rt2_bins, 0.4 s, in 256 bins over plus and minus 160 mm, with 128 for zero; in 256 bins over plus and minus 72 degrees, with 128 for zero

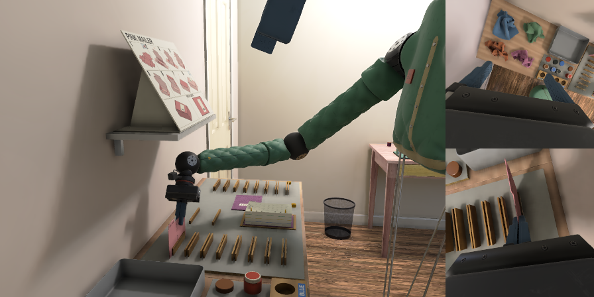R 851 -62 88, 5 57 -82, 99 -10 0, 1. L 587 762 604, 36 2 -93, 4 -100 0, 110. Base. Camera 599 1050 573, 9 -97 -21, -100 -9 -1

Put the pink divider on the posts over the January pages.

0 128 128 134 128 128 128 255 128 128 128 128 128 128 0 128 128 128
